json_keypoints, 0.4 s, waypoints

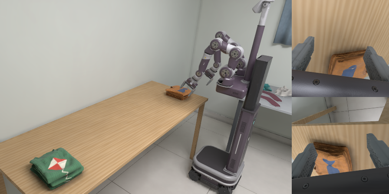R 379 -186 163, 47 2 -88, -88 0 -47, 94. L 381 211 163, 47 4 -88, 88 -1 47, 94. Base. Camera -425 1963 920, 53 -75 -41, -80 -60 7
{"right": {"points": [322.8, -187.7, 268.9, 429.2, -185.6, 189.5, 328.5, -186.0, 136.2]}, "left": {"points": [325.0, 206.6, 269.2, 431.2, 210.6, 189.7, 330.8, 211.7, 136.7]}, "base": [0.0, 0.0, 0.000]}

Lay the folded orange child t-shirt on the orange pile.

{"right": {"points": [321.0, -188.1, 267.9, 427.9, -187.2, 189.1, 327.5, -186.9, 135.3]}, "left": {"points": [324.1, 207.1, 268.2, 430.5, 211.4, 188.9, 330.2, 212.7, 135.7]}}
